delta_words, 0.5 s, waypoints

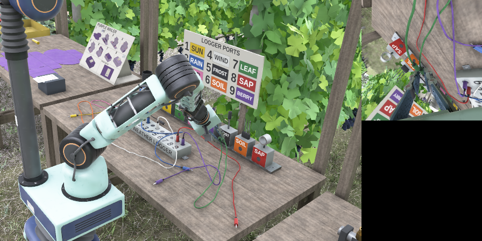R 185 781 1412, 44 72 54, -78 60 -17, 15. Base. Camera 922, 2 45 89, 100 -5 0

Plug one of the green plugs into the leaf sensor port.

R left 72 up 17 away 48 tipnear 22 ccw 30 tipright 26 close 14 B500500500
